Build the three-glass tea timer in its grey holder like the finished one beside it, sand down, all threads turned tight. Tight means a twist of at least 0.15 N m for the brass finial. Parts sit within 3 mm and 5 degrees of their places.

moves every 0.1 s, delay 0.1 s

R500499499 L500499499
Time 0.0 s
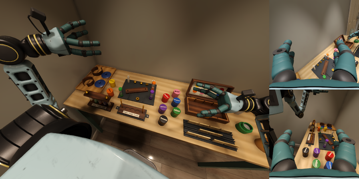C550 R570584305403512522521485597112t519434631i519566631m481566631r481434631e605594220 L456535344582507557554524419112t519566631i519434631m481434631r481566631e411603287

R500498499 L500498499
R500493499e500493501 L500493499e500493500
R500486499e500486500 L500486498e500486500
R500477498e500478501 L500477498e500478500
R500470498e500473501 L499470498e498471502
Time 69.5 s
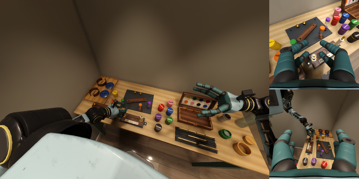C550 R570584305403512522521485597112t519434631i519566631m481566631r481434631e605594220 L478648329558562552567500426029t519522631i519477631m481478631r481522631e396592247

L499490506500502500500m500497500e512509493
L497488514500505500500r500502500e496502516
L496490525499509500500e483496538
L494496536499512501500e477492558
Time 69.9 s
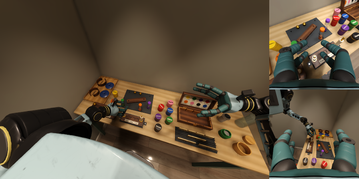C550 R570584305403512522521485597112t519434631i519566631m481566631r481434631e604594221 L478646331559562551565500424034t519525631i519475631m481475631r481525631e401596243

L492502545499514501500
L491506549500513501500
L491507547500512501500
L492507541500509501500
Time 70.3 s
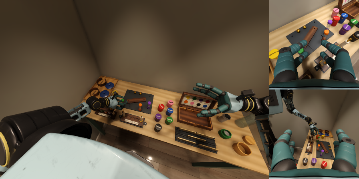C550 R570584305403512522521485597112t519434631i519566631m481566631r481434631e605594220 L477646343565563542554500416035t519525631i519474631m481475631r481525631e395593262

L493505533500507501500
L495504523500505501500
hold
hold
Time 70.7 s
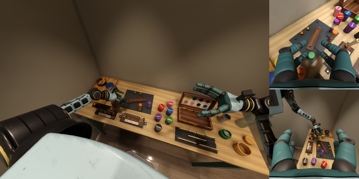C550 R570584305403512522521485597112t519434631i519566631m481566631r481434631e605594220 L475648354568564536546500411035t519525631i519474631m481475631r481525631e394591275

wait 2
L500499499
hold
L500504499
L500511499
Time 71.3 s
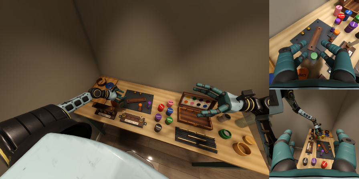C550 R570584305403512522521485597112t519434631i519566631m481566631r481434631e605594220 L475649356568564535545500411035t519525631i519474631m481475631r481525631e395591277

L500518499
L500522499
L500522498
L500520498
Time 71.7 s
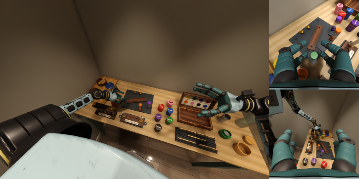C550 R570584305403512522521485597112t519434631i519566631m481566631r481434631e605594220 L475653356568564535545500411035t519525631i519474631m481475631r481525631e396594276

L500514498
hold
L500503499
hold
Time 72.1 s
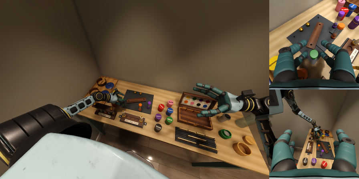C550 R570584305403512522521485597112t519434631i519566631m481566631r481434631e605594220 L475658356568564535545500411035t519525631i519474631m481475631r481525631e398596276

L500500499
hold
Li500501500m500501500r500499500
Lt500496500i500505500m500505500r500495500
hold
Lt500496500i500505500m500505500r500495500
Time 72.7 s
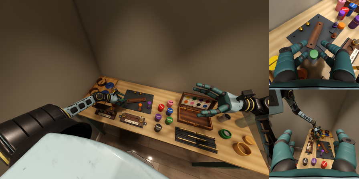C550 R570584305403512522521485597112t519434631i519566631m481566631r481434631e605594220 L475659356568564535545500411031t519524631i519476631m481477631r481523631e399596276

Lt500496500i500505500m500505500r500495500
Lt500496500i500504500r500496500
Lt500498500i500504499m500504499r500496499
Lt500495498i500510496m500511496r500489496
Lt500491496i500517493m500518492r500482492
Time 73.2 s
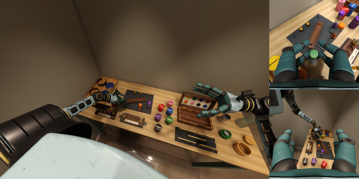C550 R570584305403512522521485597112t519434631i519566631m481566631r481434631e605594220 L475659356568564535545500411020t519518631i519482631m481481631r481519631e399596276

L500492499t500489495i500518492m500521491r500479491
L500482499m500521491r500479491
L501467495500502500500t500496499i500506498m500520492r500480492
L503455489500503500500t500507504i500486506m500501501r500500501
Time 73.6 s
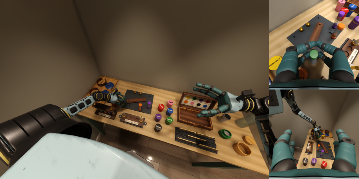C550 R570584305403512522521485597112t519434631i519566631m481566631r481434631e605594220 L475657356568564535545500411000t519510627i519497625m481482630r481517630e398596276

L507447479500505500500
L512444470500506500500r500499501
L515446461500507500500
L518449455500507499500r500497500
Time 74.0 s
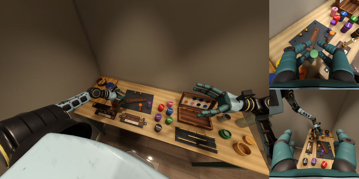C550 R570584305403512522521485597112t519434631i519566631m481566631r481434631e605594220 L476643351569564532542500409014t519516630i519486630m481481632r481519632e392588275

L519454452500507499500m500503499r500496499
L519460451500507499500m500504499
L517472455500507500500r500496499
L514486462500507500500r500495498
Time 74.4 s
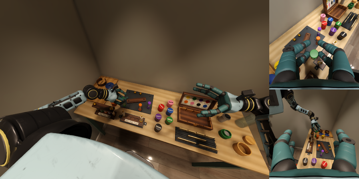C550 R570584305403512522520485597112t519434631i519566631m481566631r481434631e605594220 L482628338572564527536500407017t519516631i519483631m481481632r481519632e388583269

L511505471500506500500m500505498
L507524480500506500500
L504541488500506499500r500495498
L501554493500506500500m500506498
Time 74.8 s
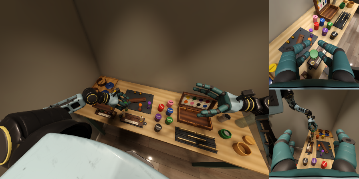C550 R570584305403512522521485597112t519434631i519566631m481566631r481434631e605594221 L486627328573564523530500404017t519516631i519483631m481481632r481518632e388583266

L500558496500506500500r500494498
L499556498500505500500
L499548498500504500500m500507498
L499539498500503500500
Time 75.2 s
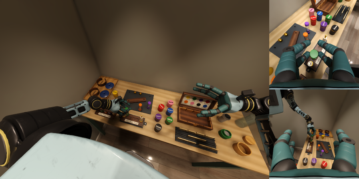C550 R570584305403512522521485597112t519434631i519566631m481566631r481434631e605594220 L487644326575564518524500403017t519516631i519483631m481481631r481518631e390586268

L499527498r500493498
L499516498
L500507499500501501500m500508498
L500502499
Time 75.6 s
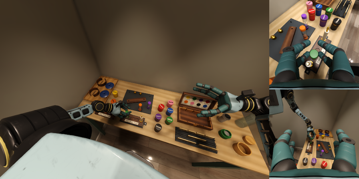C550 R570584305403512522521485597112t519434631i519566631m481566631r481434631e605594220 L486654326575564516521500402017t519516631i519483631m481481631r481518631e392590270

Lr500492498
Lm500508498
hold
L501501499
L503502500m500509497
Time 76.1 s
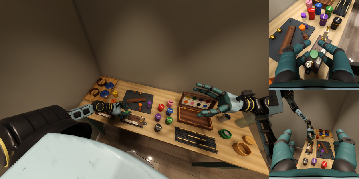C550 R570584305403512522521485597112t519434631i519566631m481566631r481434631e605594220 L486655326575564516520500402017t519516631i519483631m481482632r481518631e392590270

L503504500r500491497
L502505500
L501505499m500509497
L500505499
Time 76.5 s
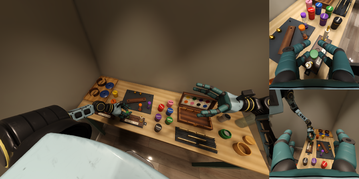C550 R570584305403512522521485597112t519434631i519566631m481566631r481434631e605594220 L487656326575564516520500402017t519516631i519483631m481482631r481518631e393591270

L500505499m500510497r500490497
L499505499
L499504499
hold
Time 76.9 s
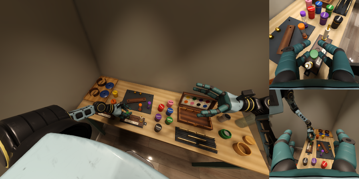C550 R570584305403512522521485597112t519434631i519566631m481566631r481434631e605594220 L487658326575564516520500402017t519516631i519483631m481482631r481518631e394592270

Lm500510496
L500500499m500511496r500489496
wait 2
Lt500508500i500492500m500503497r500497497
Lt500509500i500491500m500501497r500499497
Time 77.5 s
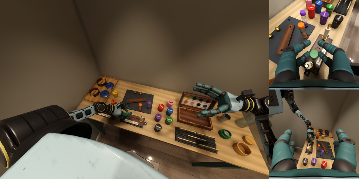C550 R570584305403512522521485597112t519434631i519566631m481566631r481434631e605594220 L487658326575564516520500402017t519516631i519483631m481482631r481518631e394592270

Lm500499497r500500497
Lm500499498r500501498
Lm500498499r500502499
Lm500497500r500503500
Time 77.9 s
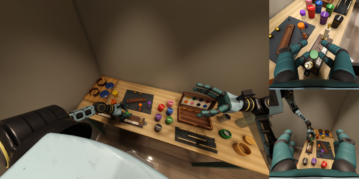C550 R570584305403512522521485597112t519434631i519566631m481566631r481434631e605594220 L487658326575564516520500402034t519525631i519475631m481480629r481519629e394592270

L500497499m500496502r500504502
L500487499m500496502r500505502
L502477501m500496502r500504502e493489507
L510472507
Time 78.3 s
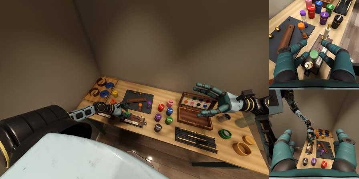C550 R570584305403512522521485597112t519434631i519566631m481566631r481434631e605594220 L487657326575564516520500402035t519525631i519475631m481477630r481523630e394592270

L520474514
L535481525500500499500
L545487533
L549494536
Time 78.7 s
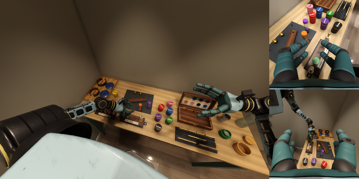C550 R570584305403512522521485597112t519434631i519566631m481566631r481434631e605594220 L492650330575564516520500402035t519525631i519475631m481475631r481525631e395592275

L547497535
L541499529
L533499522
L521499513
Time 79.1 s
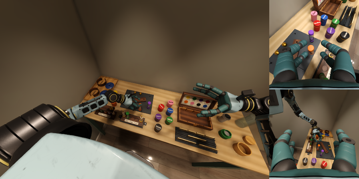C550 R570584305403512522521485597112t519434631i519566631m481566631r481434631e604594220 L506649340575564515520500402035t519525631i519474631m481475631r481525631e407602283

hold
hold
hold
hold
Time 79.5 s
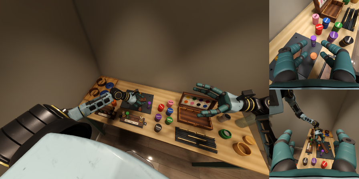C550 R570584305403512522521485597112t519434631i519566631m481566631r481434631e604594220 L512649344575564516520500402035t519525631i519474631m481475631r481525631e412604286

L499507500
L499515500
L499521500
L499523499
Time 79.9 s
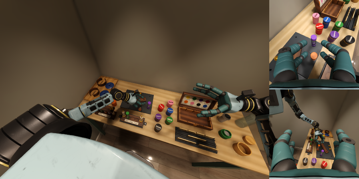C550 R570584305403512522521485597112t519434631i519566631m481566631r481434631e604594220 L512651344575564516520500402035t519525631i519474631m481475631r481525631e412605286

L499522498
L499518498
L499512499
hold
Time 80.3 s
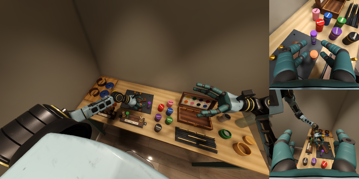C550 R570584305403512522521485597112t519434631i519566631m481566631r481434631e604594220 L512658344575564516520500402035t519525631i519474631m481475631r481525631e414606285

hold
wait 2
Lt500496500i500505500m500505500r500495500
hold
Lt500496500
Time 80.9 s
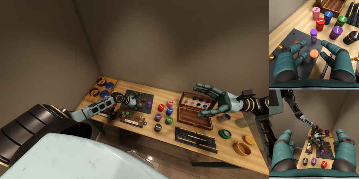C550 R570584305403512522521485597112t519434631i519566631m481566631r481434631e604594220 L512659344575564516520500402034t519525631i519475631m481475631r481525631e415607285

Lt500496500i500505500m500505500r500495500
Lt500496500i500504500m500504500r500496500
Lt500498500i500501500m500501500r500499500
Lt500498499i500505498m500505498r500495498
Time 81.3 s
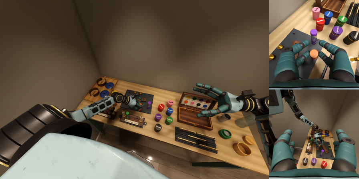C550 R570584305403512522521485597112t519434631i519566631m481566631r481434631e604594220 L512659344575564516520500402023t519520631i519481631m481480631r481520631e415607285

Lt500493497i500512495m500513495r500487495
Lt500488495i500520491m500521491r500479491
Lt500489496i500518492m500521491r500479491
Li500511495
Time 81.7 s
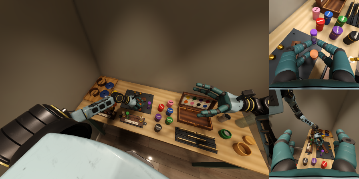C550 R570584305403512522521485597112t519434631i519566631m481566631r481434631e604594220 L512659344575564516520500402006t519513628i519491627m481482630r481518630e415607285

Lt500498499i500503499m500519492r500481492
L500498499t500504502i500495503m500511497r500489497
L500490499t500509503i500487505m500502499r500498499
L499480498500501500500m500502500
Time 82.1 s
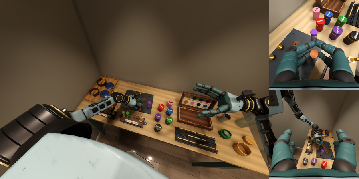C550 R570584305403512522521485597112t519434631i519566631m481566631r481434631e604594220 L512659344575564516520500402000t519511628i519495626m481482630r481518630e415607285

L496473494500504500500t500502500i500496501m500508497r500491497
L492471490500508500500t500494498i500508497m500516494r500484494
L486476483500512500500t500490496i500515493m500521491r500479491
L481485476500515500500
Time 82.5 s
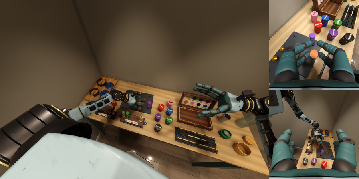C550 R570584305403512522521485597112t519434631i519566631m481566631r481434631e604594220 L510651342576564512516500401006t519513628i519491627m481482630r481518630e412604286

L474497469500516499500i500508496
L470506463500517499500t500500501i500500501m500516494r500484494
L470512462500516499500t500507503i500491504m500506498r500494498
L472514464500514500500t500509504i500488505m500502500r500498500
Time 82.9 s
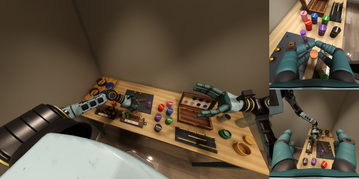C550 R570584305403512522521485597112t519434631i519566631m481566631r481434631e605594220 L503650333577564500500500400000t519510627i519496625m481482630r481518630e404599285

L477513470500511500500t500506502i500491503m500505499r500495499
L481511475500509500500t500498499i500502499m500512496r500488496
L488507484t500491496i500512494m500519492r500481492
Lt500490496i500514494m500521491r500479491
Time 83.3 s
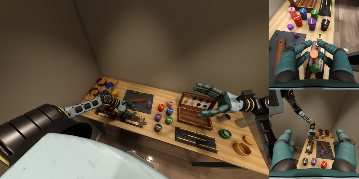C550 R570584305403512522521485597112t519434631i519566631m481566631r481434631e605594220 L496654324577563491488500401010t519515629i519489628m481482631r481518630e399595281

hold
Lt500498499i500503499m500518492r500482492
Lt500504502i500494503m500510497r500490497
Lt500509503i500487505m500502499r500498499
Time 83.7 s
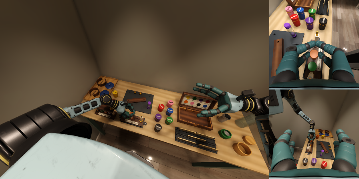C550 R570584305403512522521485597112t519434631i519566631m481566631r481434631e605594220 L495655323577563489486500401000t519509627i519497625m481482630r481517630e398595281

hold
L501500498t500502501i500496502m500508498r500492498
L502501498t500495498i500508497m500515495r500485495
L504502498t500490496i500515493m500521492r500479492
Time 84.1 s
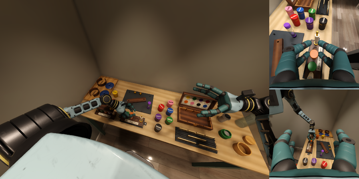C550 R570584305403512522521485597112t519434631i519566631m481566631r481434631e605594220 L495655323577564489486500401014t519516630i519487629m481482630r481518630e398595281

L504503499t500491496i500514493m500521491r500479491
L503504499t500495498i500508496m500519492r500481492
L501505499t500507504i500486506m500500501r500500501
L500506499
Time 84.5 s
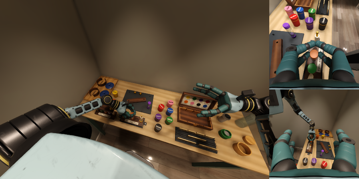C550 R570584305403512522521485597112t519434631i519566631m481566631r481434631e605594220 L496656322577563489486500401000t519509627i519497625m481482630r481518630e399596281

L500506499t500507504m500501501r500499501
L500505499
L500504499m500503500r500497500
L500503499
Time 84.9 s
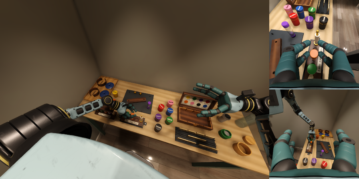C550 R570584305403512522521485597112t519434631i519566631m481566631r481434631e605594220 L496658323577563489486500401017t519517631i519483631m481481632r481519632e400597280

Lm500504499r500496499
hold
hold
Lt500506500i500494501m500499499r500501499
Lt500509499i500491500m500495498r500506498
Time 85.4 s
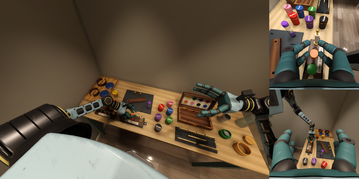C550 R570584305403512522521485597112t519434631i519566631m481566631r481434631e605594220 L496658323577564489486500401018t519517631i519483631m481481632r481519632e401597280

Lt500508500i500492500m500493498r500507498
Lr500506499
Lm500496500r500503500
Lr500501501
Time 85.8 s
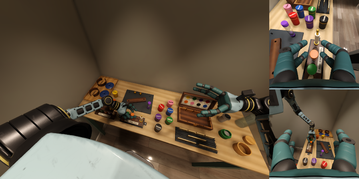C550 R570584305403512522521485597112t519434631i519566631m481566631r481434631e605594220 L496658323576564489486500401035t519526631i519475631m481475630r481525630e401597280

L499498499m500500501
L499489499
L500479499
L504469502
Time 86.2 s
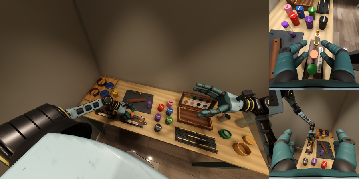C550 R570584305403512522521485597112t519434631i519566631m481566631r481434631e605594220 L496657323577564489486500401035t519526631i519474631m481474631r481526631e400597280

L510465507
L521468515
L532476523
L542487530
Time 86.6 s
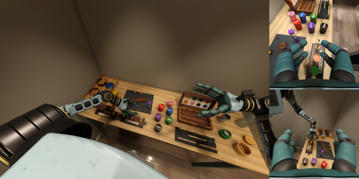C550 R570584305403512522521485597112t519434631i519566631m481566631r481434631e605594220 L500647325576564489486500401035t519526631i519474631m481475631r481526631e399594284

L548496535500500499500
L551502537
L551505537500500499500
L548506533
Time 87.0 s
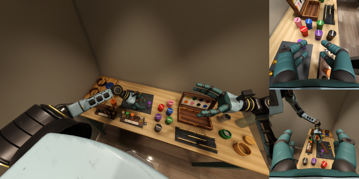C550 R570584305403512522521485597112t519434631i519566631m481566631r481434631e604594220 L514646336577563489486500401035t519526631i519474631m481475631r481526631e411601292

L542506529
L535505524
L527504519
L517503512
